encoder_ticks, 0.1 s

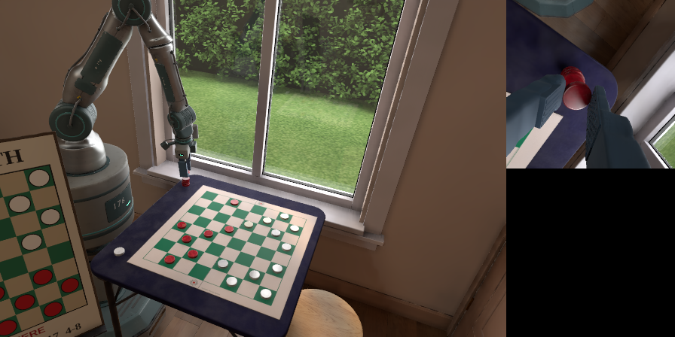R joints -30 26 140 51 17 -34, 313 228 780, -7 22 -97, -24 94 23, 29. Torso joints 104. Base. Camera 856 -853 1484, -21 84 -50, 96 28 7
1707,2348,3637,2631,2241,1657,29,104,0,0,2048

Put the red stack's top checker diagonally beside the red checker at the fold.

1707,2347,3636,2628,2242,1661,19,104,0,0,2048
